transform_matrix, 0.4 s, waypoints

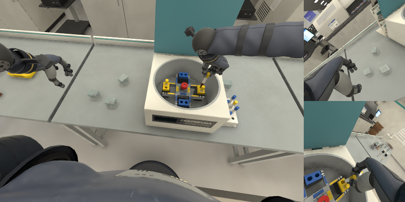R 565 -143 241, 1 -1 -100, 59 -81 1, 8, tips 15 37 123, 24 58 124, 6 61 125, -10 43 56, -22 42 51. L 380 420 279, 0 0 -100, -99 -15 0, 44, tips 15 -17 124, 24 -76 126, 7 -76 125, -10 -40 66, -21 -39 59. Base. Camera 117 15 665, 51 11 -85, 21 -98 0
right matrix: 0.810 0.587 0.011 0.565 0.587 -0.810 -0.009 -0.143 0.004 0.014 -1.000 0.241; gripper: 0.008; thumb: 0.015 0.037 0.123; index: 0.024 0.058 0.124; middle: 0.006 0.061 0.125; ring: -0.010 0.043 0.056; little: -0.022 0.042 0.051
left matrix: 0.150 -0.989 0.004 0.380 -0.989 -0.150 0.003 0.420 -0.003 -0.004 -1.000 0.279; gripper: 0.044; thumb: 0.015 -0.017 0.124; index: 0.024 -0.076 0.126; middle: 0.007 -0.076 0.125; ring: -0.010 -0.040 0.066; little: -0.021 -0.039 0.059
base: 0.000 0.000 0.000

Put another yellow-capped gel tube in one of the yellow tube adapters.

right matrix: 0.810 0.587 0.018 0.564 0.587 -0.809 -0.018 -0.142 0.004 0.025 -1.000 0.232; gripper: 0.000; thumb: 0.015 0.043 0.121; index: 0.023 0.056 0.124; middle: 0.006 0.056 0.123
left matrix: 0.149 -0.989 0.004 0.380 -0.989 -0.149 0.004 0.420 -0.003 -0.005 -1.000 0.279; gripper: 0.043; middle: 0.007 -0.075 0.125
